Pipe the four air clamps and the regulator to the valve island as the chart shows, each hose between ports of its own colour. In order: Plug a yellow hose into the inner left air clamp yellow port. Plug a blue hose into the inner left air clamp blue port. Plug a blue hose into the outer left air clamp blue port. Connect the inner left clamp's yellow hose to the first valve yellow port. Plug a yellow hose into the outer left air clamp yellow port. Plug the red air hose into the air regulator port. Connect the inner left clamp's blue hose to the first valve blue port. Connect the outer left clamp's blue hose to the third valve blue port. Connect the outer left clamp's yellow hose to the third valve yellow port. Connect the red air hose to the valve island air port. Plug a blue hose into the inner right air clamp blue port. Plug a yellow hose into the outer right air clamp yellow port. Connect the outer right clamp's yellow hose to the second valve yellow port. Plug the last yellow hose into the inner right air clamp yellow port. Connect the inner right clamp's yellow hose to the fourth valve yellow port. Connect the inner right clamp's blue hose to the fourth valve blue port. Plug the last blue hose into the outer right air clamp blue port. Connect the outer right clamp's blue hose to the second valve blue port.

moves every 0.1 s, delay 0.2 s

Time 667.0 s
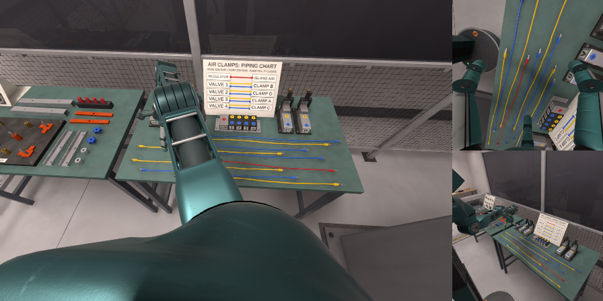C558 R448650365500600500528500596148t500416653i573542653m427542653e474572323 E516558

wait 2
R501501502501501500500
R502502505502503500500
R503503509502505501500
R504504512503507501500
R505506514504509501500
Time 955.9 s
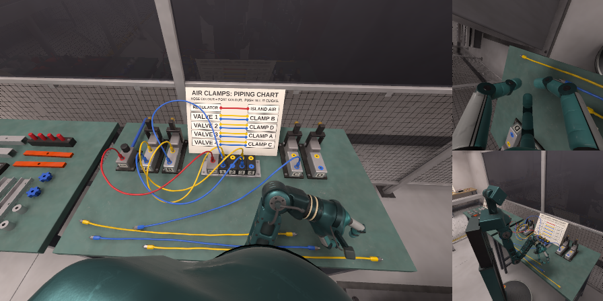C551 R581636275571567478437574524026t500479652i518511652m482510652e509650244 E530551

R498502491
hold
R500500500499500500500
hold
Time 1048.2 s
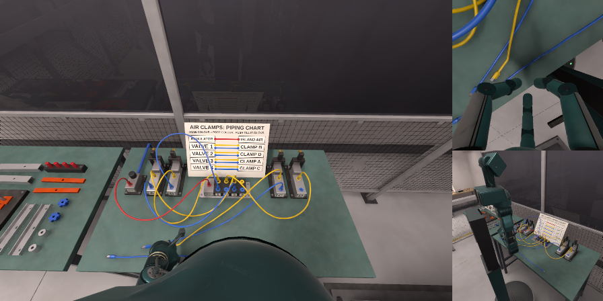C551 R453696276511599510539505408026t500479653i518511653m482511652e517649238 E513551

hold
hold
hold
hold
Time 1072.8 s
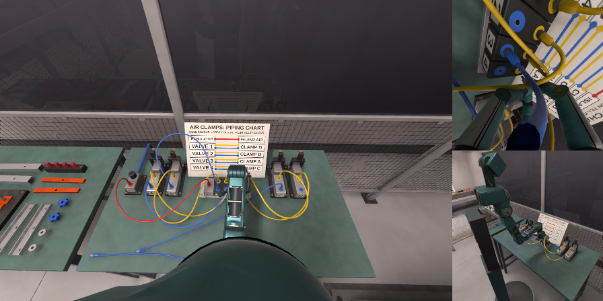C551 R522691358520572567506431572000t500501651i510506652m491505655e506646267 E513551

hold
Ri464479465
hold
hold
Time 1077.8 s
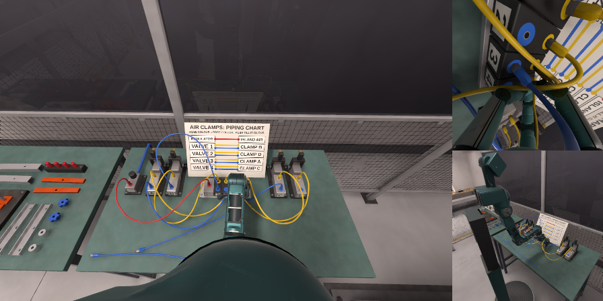C551 R521699359521568571511427567000t500501651i509505651m492505654e505647264 E513551

hold
hold
hold
R500498500
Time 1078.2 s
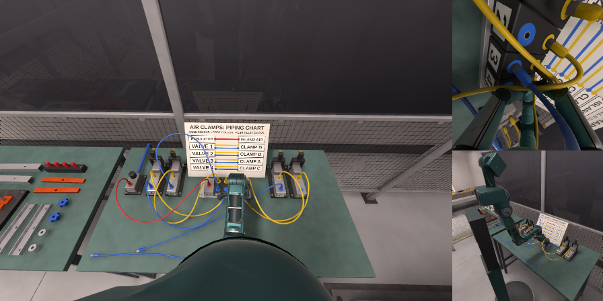C551 R521699359521568571511427567000t500501651i509505651m492505654e505647264 E513551

R500495500
R500492500
R500489500
R500488500
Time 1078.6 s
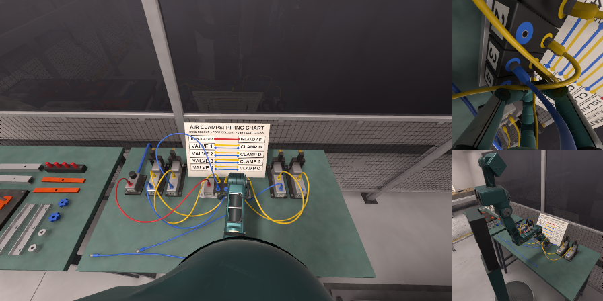C551 R521696358521568571511427567000t500501651i509505651m492505654e505647264 E513551

R500488501
R500490501
R500493501
hold
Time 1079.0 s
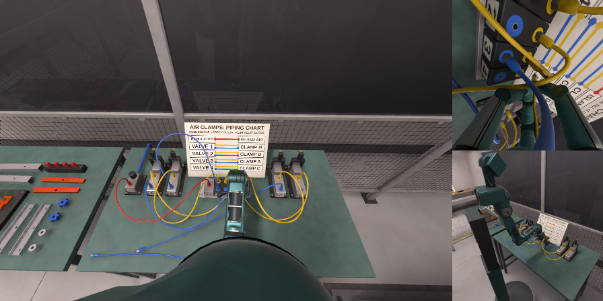C551 R521692358521568571511427567000t500501651i509505651m492505654e505647264 E513551

R500499500
hold
hold
hold
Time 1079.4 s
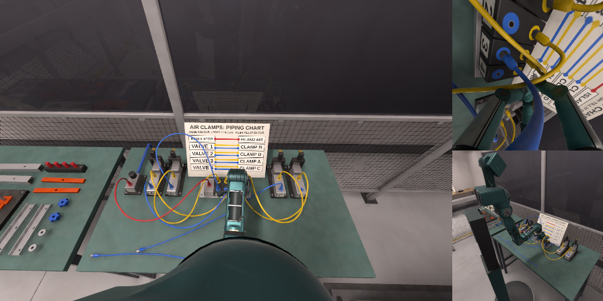C551 R521691358521568571511427567000t500501651i509505651m492505654e505647264 E513551

hold
hold
hold
hold
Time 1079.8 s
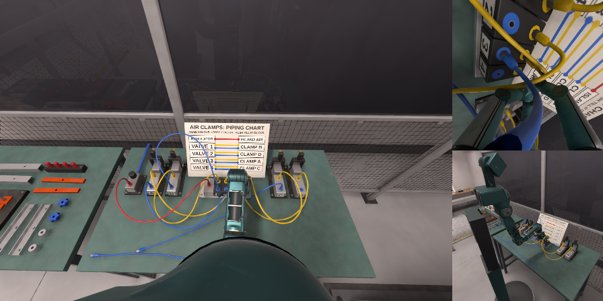C551 R521691358521568571511427567000t500501651i509505651m492505654e505647264 E513551

hold
hold
hold
hold
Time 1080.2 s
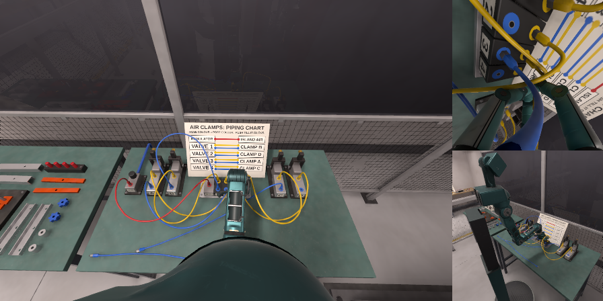C551 R521691358521568571511427567000t500501651i509505651m492505654e505647264 E513551

hold
hold
hold
hold
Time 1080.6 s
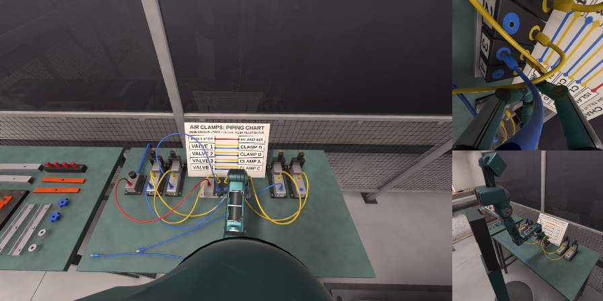C551 R521691358521568571511427567000t500501651i509505651m492505654e505647264 E513551

hold
hold
hold
hold
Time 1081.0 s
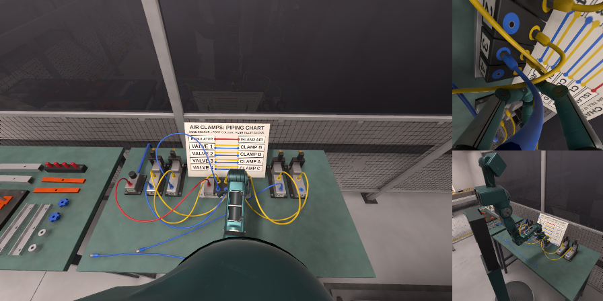C551 R521691358521568571511427567000t500501651i509505651m492505654e505647264 E513551

hold
hold
hold
hold
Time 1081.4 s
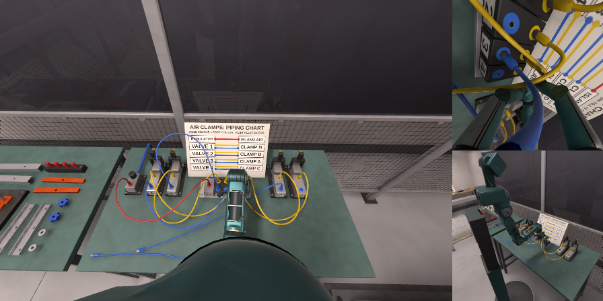C551 R521691358521568571511427567000t500501651i509505651m492505654e505647264 E513551

hold
hold
hold
hold
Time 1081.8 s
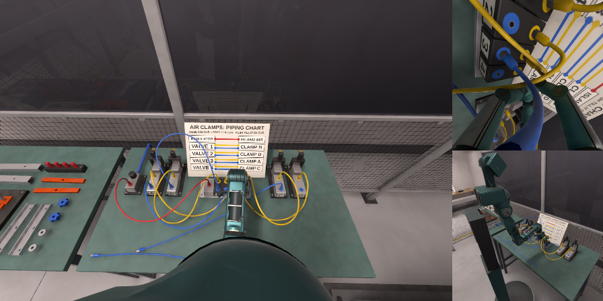C551 R521691358521568571511427567000t500501651i509505651m492505654e505647264 E513551

hold
hold
hold
hold
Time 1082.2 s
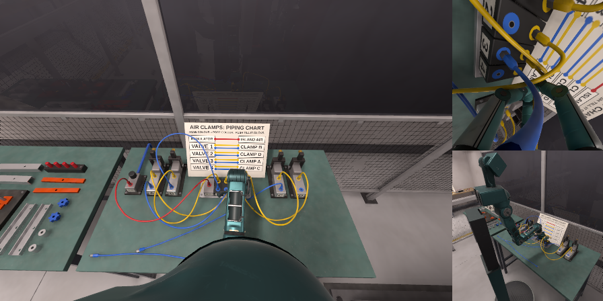C551 R521691358521568571511427567000t500501651i509505651m492505654e505647264 E513551

hold
hold
hold
hold
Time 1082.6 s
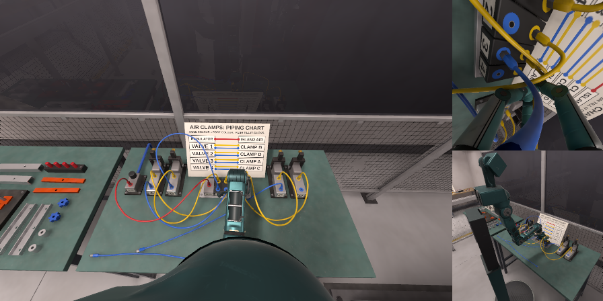C551 R521691358521568571511427567000t500501651i509505651m492505654e505647264 E513551

hold
hold
hold
hold
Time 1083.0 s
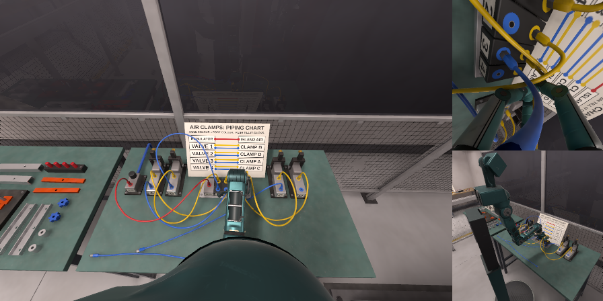C551 R521691358521568571511427567000t500501651i509505651m492505654e505647264 E513551

hold
hold
hold
hold
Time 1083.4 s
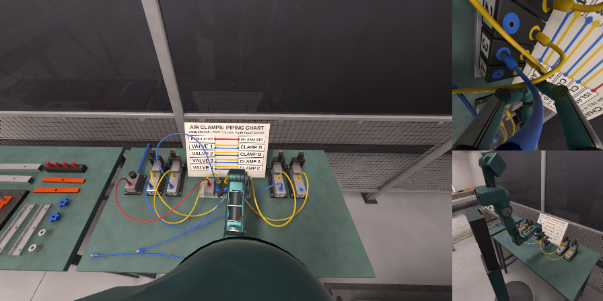C551 R521691358521568571511427567000t500501651i509505651m492505654e505647264 E513551

hold
hold
hold
hold
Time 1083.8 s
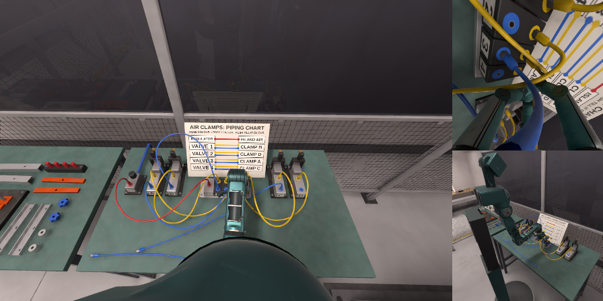C551 R521691358521568571511427567000t500501651i509505651m492505654e505647264 E513551

hold
hold
hold
hold
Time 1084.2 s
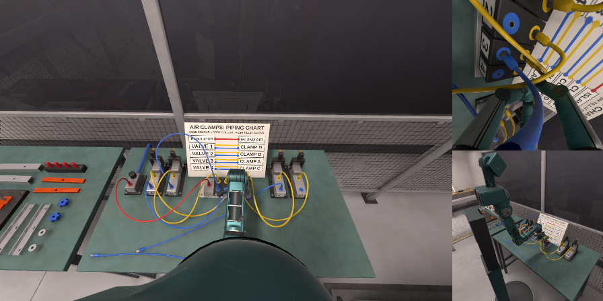C551 R521691358521568571511427567000t500501651i509505651m492505654e505647264 E513551

hold
hold
hold
hold
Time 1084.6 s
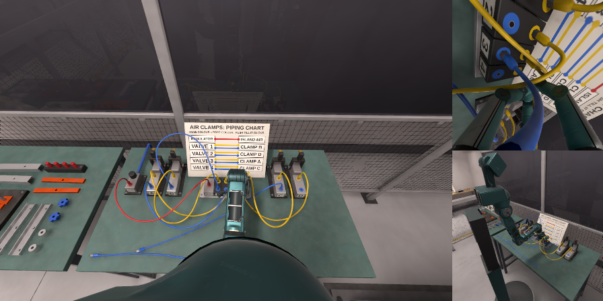C551 R521691358521568571511427567000t500501651i509505651m492505654e505647264 E513551

hold
hold
hold
hold
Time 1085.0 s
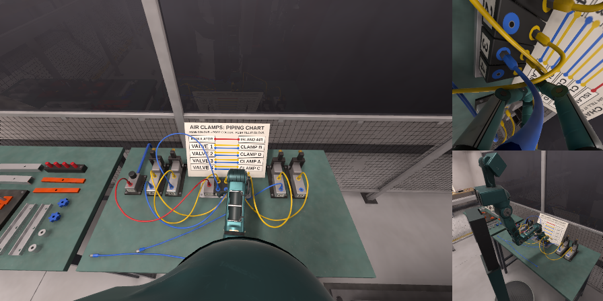C551 R521691358521568571511427567000t500501651i509505651m492505654e505647264 E513551

hold
hold
hold
hold
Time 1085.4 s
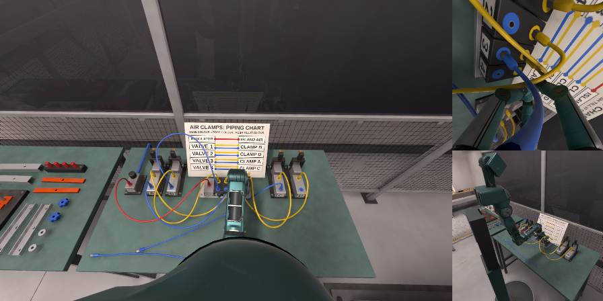C551 R521691358521568571511427567000t500501651i509505651m492505654e505647264 E513551

hold
hold
hold
hold
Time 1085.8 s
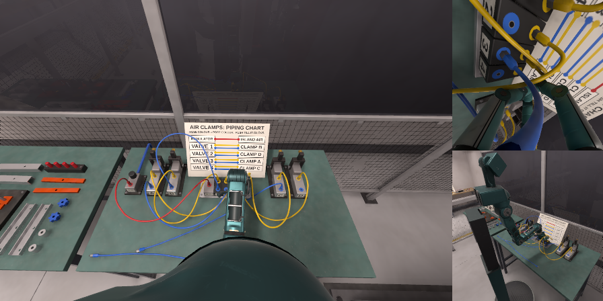C551 R521691358521568571511427567000t500501651i509505651m492505654e505647264 E513551

hold
hold
hold
hold
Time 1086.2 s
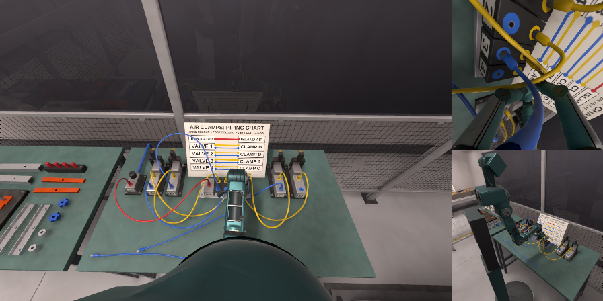C551 R521691358521568571511427567000t500501651i509505651m492505654e505647264 E513551

hold
hold
hold
hold
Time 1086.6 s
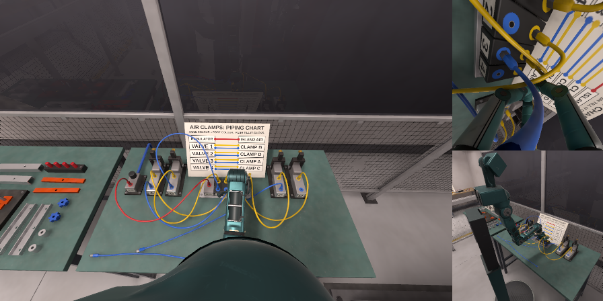C551 R521691358521568571511427567000t500501651i509505651m492505654e505647264 E513551

hold
hold
hold
hold
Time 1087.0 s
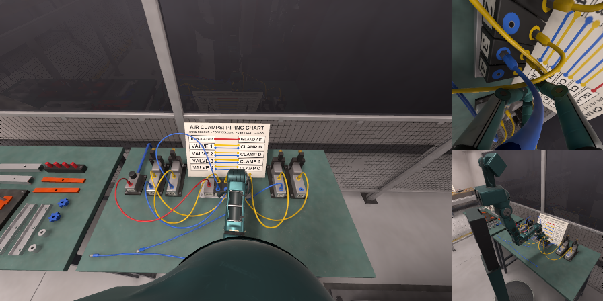C551 R521691358521568571511427567000t500501651i509505651m492505654e505647264 E513551

hold
hold
hold
hold
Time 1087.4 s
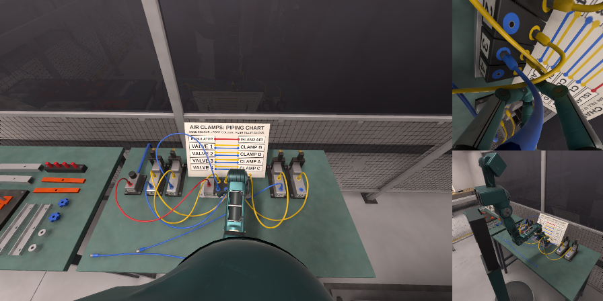C551 R521691358521568571511427567000t500501651i509505651m492505654e505647264 E513551

hold
hold
hold
hold
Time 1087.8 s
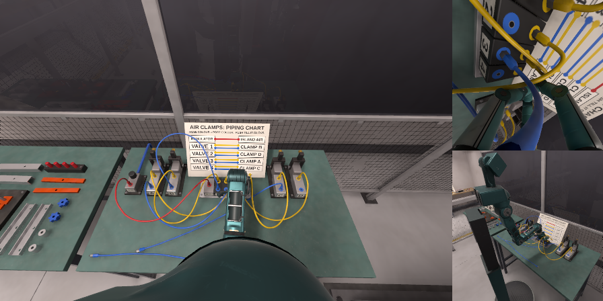C551 R521691358521568571511427567000t500501651i509505651m492505654e505647264 E513551

hold
hold
hold
hold
